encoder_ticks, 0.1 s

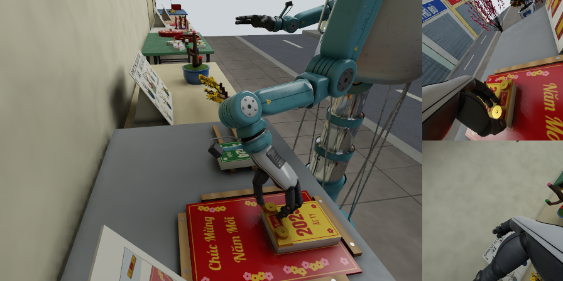R joints 34 52 -65 102 -133 -17 -84, 464 -94 340, 7 100 3, 100 -7 1, 96, tips 15 -12 123, 21 106 124, 4 106 125. L joints 4 6 65 85 -34 -104 109, 65 568 57, 0 0 -100, 100 -2 0, 35, tips 15 -22 124, 24 -72 125, 6 -72 125. Torso joints 474. Base. Camera -23 948 459, 46 -71 -54, -84 -55 0
2436,2638,1309,3212,535,1858,1089,96,15,-12,123,21,106,124,4,106,125,2090,2114,2791,3010,1662,862,3288,35,15,-22,124,24,-72,125,6,-72,125,474,0,0,2048

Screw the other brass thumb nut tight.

2435,2638,1309,3213,534,1857,1089,96,15,-12,123,21,106,124,4,106,125,2160,2162,2863,2923,1638,808,3409,36,15,-21,124,24,-72,125,6,-72,125,474,0,0,2048
